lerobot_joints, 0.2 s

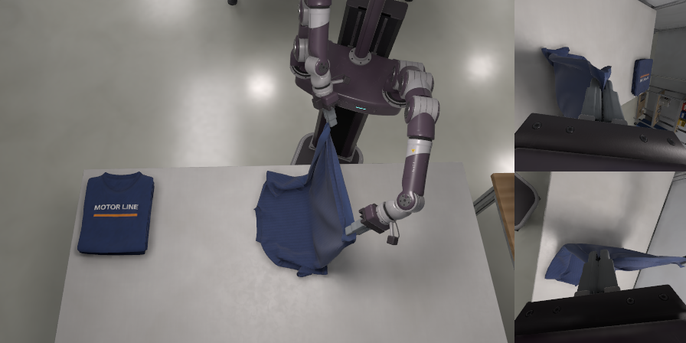R joints -23 -8 3 147 62 19 4, 310 -13 407, 32 45 -83, 50 67 55, 4. L joints 11 50 4 61 -131 -55 -22, 674 166 388, 41 -55 -73, 11 -76 64, 7. Torso joints 841. Base. Camera 1175 46 1732, -40 -16 -90, -36 93 -1
{"right_j1.pos": -22.9, "right_j2.pos": -8.4, "right_j3.pos": 2.6, "right_j4.pos": 147.0, "right_j5.pos": 62.0, "right_j6.pos": 19.2, "right_j7.pos": 3.6, "right_grip.pos": 5, "left_j1.pos": 10.8, "left_j2.pos": 49.6, "left_j3.pos": 4.0, "left_j4.pos": 61.2, "left_j5.pos": -130.7, "left_j6.pos": -54.5, "left_j7.pos": -21.9, "left_grip.pos": 7, "t1.pos": 840.9, "forward.pos": 0.0, "left.pos": 0.0, "turn_left.pos": 0.0}

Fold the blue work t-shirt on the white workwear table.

{"right_j1.pos": -28.7, "right_j2.pos": -8.9, "right_j3.pos": 12.3, "right_j4.pos": 142.7, "right_j5.pos": 73.5, "right_j6.pos": 15.7, "right_j7.pos": -1.0, "right_grip.pos": 3, "left_j1.pos": 12.5, "left_j2.pos": 52.5, "left_j3.pos": -1.5, "left_j4.pos": 68.0, "left_j5.pos": -129.8, "left_j6.pos": -51.8, "left_j7.pos": -27.4, "left_grip.pos": 3, "t1.pos": 838.8, "forward.pos": -0.1, "left.pos": 0.1, "turn_left.pos": 0.0}
